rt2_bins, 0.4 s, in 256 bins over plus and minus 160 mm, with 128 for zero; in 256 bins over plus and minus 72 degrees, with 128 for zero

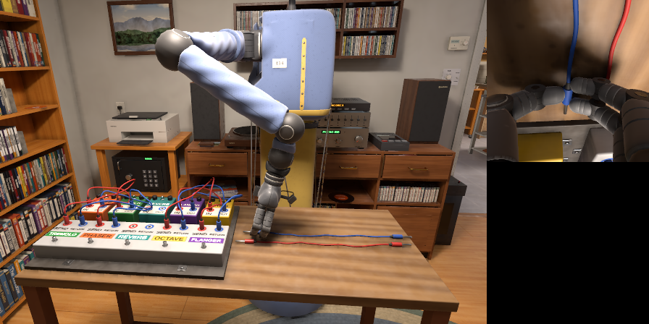R 714 -109 6, 11 -26 -96, 99 5 11, 6, tips 0 -16 159, 15 12 159, -15 13 161. Base. Camera 1542 -36 537, -94 -13 -33, -13 99 -1

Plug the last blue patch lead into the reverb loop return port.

0 127 135 181 139 128 135 255 128 128 128 128 127 128 128 128 128 128 128 128
